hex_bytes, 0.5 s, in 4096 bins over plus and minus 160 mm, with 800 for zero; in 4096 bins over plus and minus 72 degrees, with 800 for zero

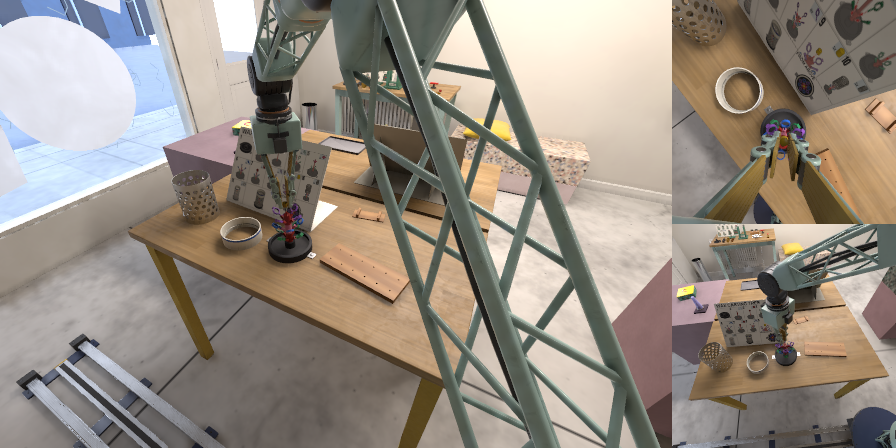R -155 469 762, 0 100 0, 95 0 31, 15. Base. Camera 651, 0 59 80, 100 0 0

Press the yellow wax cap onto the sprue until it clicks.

74E80287D800800800FFA800800800
